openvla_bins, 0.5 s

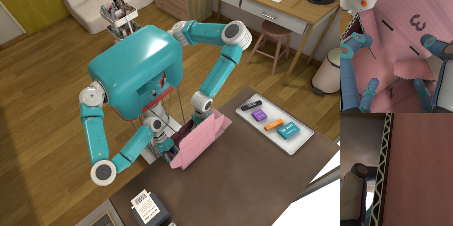R 19 227 999, 45 82 35, 86 -31 -40, 18, tips 0 -16 121, 17 0 119, 0 15 120, -13 0 120. L 160 69 1020, 13 55 82, 76 -59 27, 86, tips 0 50 123, 50 0 123, 0 -49 123, -49 0 123. Base. Camera 1739, -14 -55 -82

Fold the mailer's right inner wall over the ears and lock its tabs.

129 131 123 99 104 133 43 128 129 127 128 128 128 128 130 129 125 128 129 128 128 128 128 128 128 174 128 128 128 129 128 127 128 128 128 128 128 128 128 128 128
